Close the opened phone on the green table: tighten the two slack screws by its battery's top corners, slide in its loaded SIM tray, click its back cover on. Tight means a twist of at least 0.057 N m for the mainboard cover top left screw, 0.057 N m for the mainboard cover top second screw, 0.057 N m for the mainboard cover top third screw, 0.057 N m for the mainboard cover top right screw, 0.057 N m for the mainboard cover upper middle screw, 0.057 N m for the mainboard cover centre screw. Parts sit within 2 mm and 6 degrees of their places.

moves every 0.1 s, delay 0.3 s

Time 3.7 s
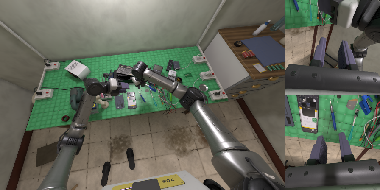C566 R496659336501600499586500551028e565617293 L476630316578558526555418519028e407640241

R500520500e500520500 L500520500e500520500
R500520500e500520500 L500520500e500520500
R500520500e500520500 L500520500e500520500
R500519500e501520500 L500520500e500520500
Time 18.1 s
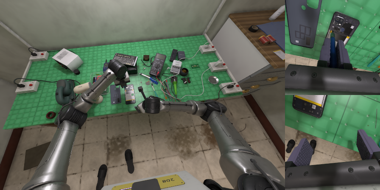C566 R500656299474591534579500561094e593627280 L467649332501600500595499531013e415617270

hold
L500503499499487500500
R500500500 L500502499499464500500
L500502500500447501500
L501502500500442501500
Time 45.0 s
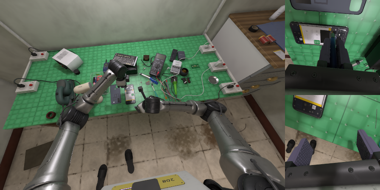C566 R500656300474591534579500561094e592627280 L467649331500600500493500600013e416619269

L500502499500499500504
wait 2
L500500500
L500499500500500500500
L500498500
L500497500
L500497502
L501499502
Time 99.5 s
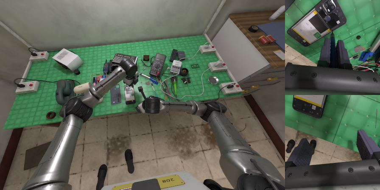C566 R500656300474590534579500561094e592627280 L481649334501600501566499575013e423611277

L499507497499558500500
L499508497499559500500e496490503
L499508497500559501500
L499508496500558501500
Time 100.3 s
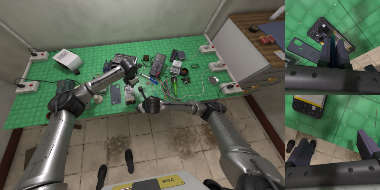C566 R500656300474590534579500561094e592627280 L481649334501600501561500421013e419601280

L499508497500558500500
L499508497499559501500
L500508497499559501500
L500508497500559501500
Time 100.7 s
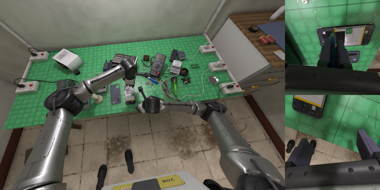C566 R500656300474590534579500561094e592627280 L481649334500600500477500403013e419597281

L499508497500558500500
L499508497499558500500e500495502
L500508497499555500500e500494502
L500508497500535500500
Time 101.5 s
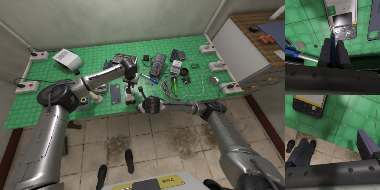C566 R500656300474590534579500561094e593627280 L481649333500600500404500527013e418590282

hold
hold
L500508498499500501500
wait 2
L499508497500500500500
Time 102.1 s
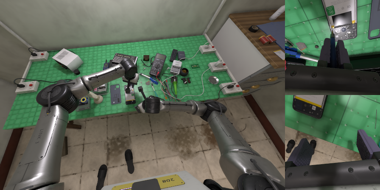C566 R500656300474590534579500561094e592627280 L481649333500600501404500528013e418590282

hold
hold
hold
hold
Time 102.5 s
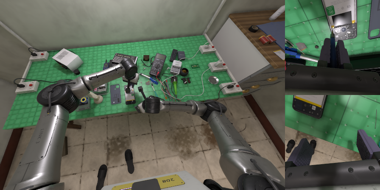C566 R500656300474590534579500561094e592627280 L481649334500600500404500528013e418590283

hold
hold
hold
hold
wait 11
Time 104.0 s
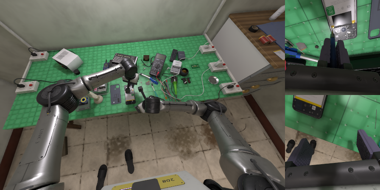C566 R500656300474590534579500561094e592627280 L481649334500600500404500528013e418590283

hold
hold
hold
hold
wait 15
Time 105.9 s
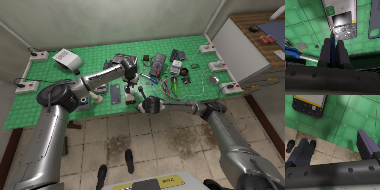C566 R500656300474590534579500561094e592627280 L481649334500600500404500528013e418590283

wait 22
L499505498
L499502499500499500500
L499500499
L500498500
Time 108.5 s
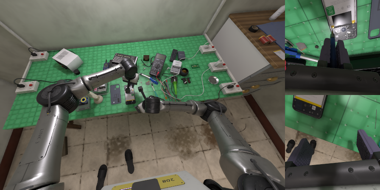C566 R500656300474590534579500561094e592627280 L481649334500600501404500528013e418590283

L500496501500500500500
R500500501499501500497 L500493501
R500498503496506502500 L500492500
R500495506492512506500 L500491500500497499500
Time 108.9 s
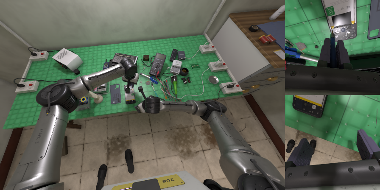C566 R500656299474591534579500561094e592627280 L481648334500600501404500528013e418590283

R501491512485522510500 L501490498498489497500
R501487517478531513497 L502489497496480495500
R500484520475536515500 L504492495494468492500
R499483521474539515497 L505496494492458489500
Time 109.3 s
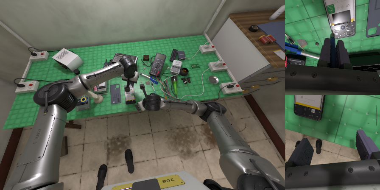C566 R500654301473592529586510550091e592628280 L481645334501600501403501524013e417589283

R500484520472539513500e490506498 L505499493491453488500e486512491
R500483520471539511497 L505500493491451488500e483512489
R500483521469539507500 L505499495491450487500e482514488
R500483521468537505497 L505499495491450487500
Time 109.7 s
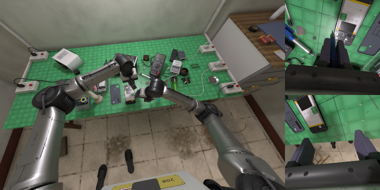C566 R500647310463592510592538487085e589632277 L483642331516599495405514471013e414591281

R499483520469535504500 L504499495491451487500
R500484518471533503497 L504498495489451487500
R500488513477525503500 L505499495485453487500
R500492509485516502497 L505499494480455486500
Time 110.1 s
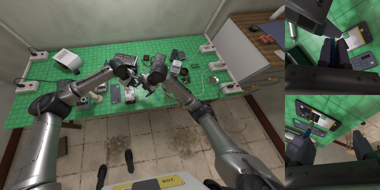C566 R500640319453588491562525425079e582633279 L485641329536593503455520413013e407597276

R500497505493508501500 L505499493475458484500e493515488
R500499501499502500497 L505498493473460482500e493515487
L505498493471461481500e494518486
R500501500500500500497 L504498493471462480500e493520484
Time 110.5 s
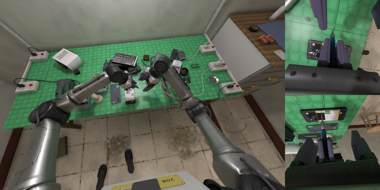C566 R500635325446582481533500405073e576633280 L487641326550586510525497403013e401605270

L504498494471462480500e493519483
R500500500500500500497 L504497495471462480500
L504497496472463481500
R500500500500500500497 L504498496474466483500
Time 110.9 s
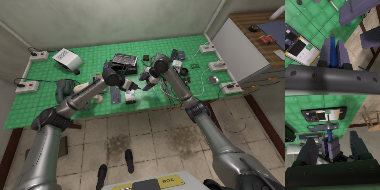C566 R500635325445582481532500405067e576633280 L489640323568573511564448443013e398612264

L502499497481475487500
R500500500500500500497 L501499499488484492500
L500499500494492496500
R500500500500500500497 L500500500497497498500
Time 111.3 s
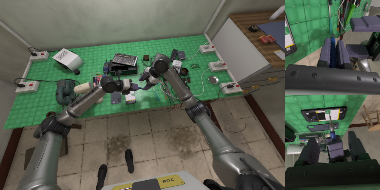C566 R500635325445582481532500405061e576633280 L491639322577559523560420505013e396620256

hold
R500500500500500500497 L501500500500500500500
hold
R500500501500500500497 L500500500
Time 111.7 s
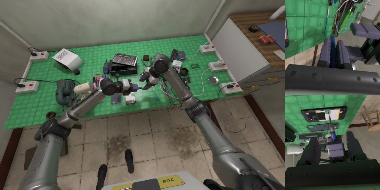C566 R500635324445582481532500405055e576633280 L491639321578557526554418519013e396622254

hold
R500500500500500500497
hold
R500500500500500500497
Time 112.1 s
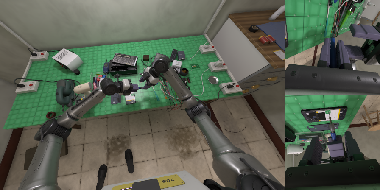C566 R500635325445582481532500405049e576633280 L491639321578557526554418518013e396623254

hold
R500500500500500500497
hold
R500500500500500500497
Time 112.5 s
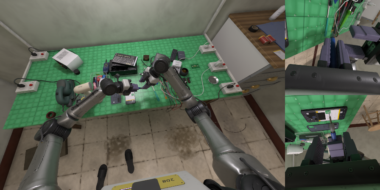C566 R500635325445582481532500405043e576633280 L491639321578557526554418518013e396623254

hold
R499501500500500499497
R498504499
R495507498
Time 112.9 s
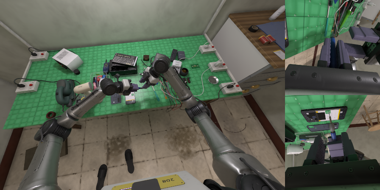C566 R500635325445582481532500405037e576633280 L491639321578557526554418518013e396623254

R492511496
R491513496
R491512497500501500500
R493510497500501499497
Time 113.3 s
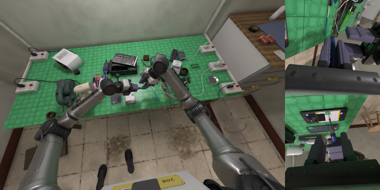C566 R499637324446582481532499405034e575634280 L491639321578557526554418518013e396623254

R495507498
R498504499
R499502500
hold
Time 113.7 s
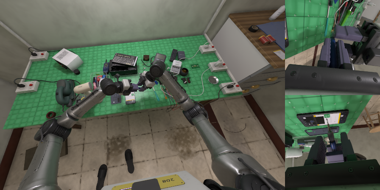C566 R495642323447583482531499405034e573636278 L491639321578557526554418518013e396623254

hold
R500500500500500500497
hold
R501500500500500500497
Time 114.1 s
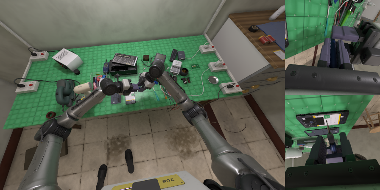C566 R495643322447583482531499405031e573636278 L491639321578557526554418518013e396623254

hold
R500500500500500500497
hold
R500500500500500500497
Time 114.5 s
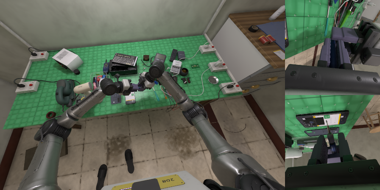C566 R495643322447583482531499405025e573636278 L491639321578557526554418518013e396623254

hold
R500500500500500500497
hold
R500500500500500500497
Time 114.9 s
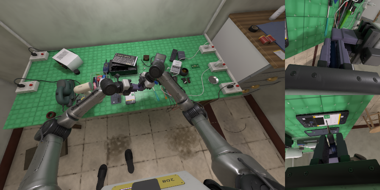C566 R495643322447583482531499405019e573636278 L491639321578557526554418518013e396623254

hold
R500500500500500500497
hold
hold
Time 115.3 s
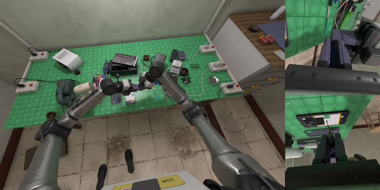C566 R495643322447583482531499405013e573636278 L491639321578557526554418518013e396623254

hold
hold
hold
L500500500500500500517
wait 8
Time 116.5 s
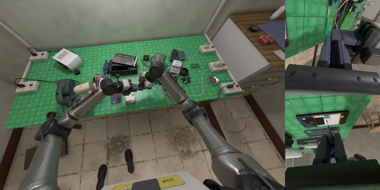C566 R495643322447583482531499405012e573636278 L491639321578557526554418518016e396623254

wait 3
L499499500
L495496499
L490492497
L483488494
L478485493
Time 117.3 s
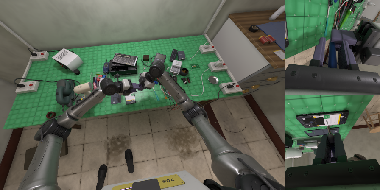C566 R495643322447583482531499405012e573636278 L491639321578557526554418518030e395622254

L476483492
L478484493
L484488494
R501500501501498500500 L490492496500500500500
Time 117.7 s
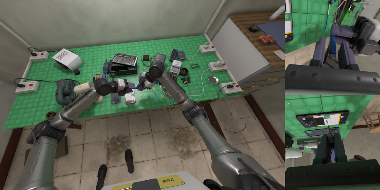C566 R495643322447583482531499405012e573636278 L484634319578557526554418518030e390620251

R502503502503491499500
R503507503506482498500
R503511506511470496500
R505515508515461495500
